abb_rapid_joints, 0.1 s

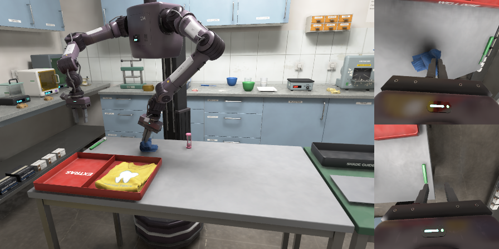R joints 72 30 -101 84 -68 -14 113, 469 -131 153, 0 0 -100, 51 -86 0, 40. L joints 40 63 -101 109 -18 -20 135, 298 174 66, 16 -36 -92, 37 -84 39, 5. Torso joints 931. Base. Camera 975 1063 509, -71 -63 -32, -66 75 -2
T_ROB_R: MoveAbsJ [72.0,30.0,-101.3,84.4,-67.9,-13.6,112.5], vmax, fine, tool0;
T_ROB_R: g_MoveTo 40.0;
T_ROB_L: MoveAbsJ [40.1,62.9,-101.0,108.5,-18.3,-20.4,134.5], vmax, fine, tool0;
T_ROB_L: g_MoveTo 4.6;
Set_torso [930.7];
Set_base [0.0,0.0,0.0];

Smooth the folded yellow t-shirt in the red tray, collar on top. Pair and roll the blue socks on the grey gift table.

T_ROB_L: MoveAbsJ [36.5,66.5,-101.9,108.2,-9.1,-15.1,132.0], vmax, fine, tool0;
T_ROB_L: g_MoveTo 0.0;
Set_base [0.0,-0.1,0.0];
